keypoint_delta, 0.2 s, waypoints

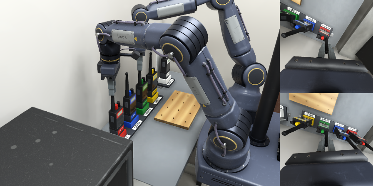R 3 512 1064, 0 100 0, -7 0 -100, 10. L -98 512 859, 0 100 0, -12 0 -99, 10. Base. Camera 763, 0 52 86, 100 -1 0

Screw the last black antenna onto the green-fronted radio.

R500503500508499488492499513 L499502500494499514509500488 B500500500
